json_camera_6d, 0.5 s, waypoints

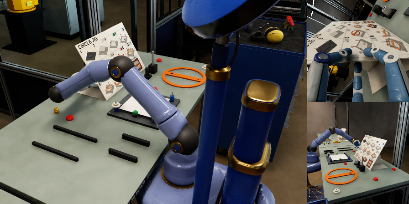R -292 -133 1377, 39 -40 83, -6 89 45, 28, tips 0 -22 147, 19 11 147, -19 11 147. Base. Camera 747, 0 -85 -53
{"arm": {"position": [-0.292, -0.133, 1.377], "rotation": [0.918, 0.231, -0.323, -0.064, 0.889, 0.453], "gripper": 0.028, "thumb": [0.000, -0.022, 0.147], "index": [0.019, 0.011, 0.147], "middle": [-0.019, 0.011, 0.147]}, "base": [0.000, 0.000, 0.000]}

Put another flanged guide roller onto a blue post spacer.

{"arm": {"position": [-0.291, -0.134, 1.379], "rotation": [0.918, 0.230, -0.321, -0.065, 0.889, 0.452], "gripper": 0.018, "thumb": [0.000, -0.017, 0.147], "index": [0.014, 0.009, 0.147], "middle": [-0.014, 0.008, 0.147]}, "base": [0.000, 0.000, 0.000]}
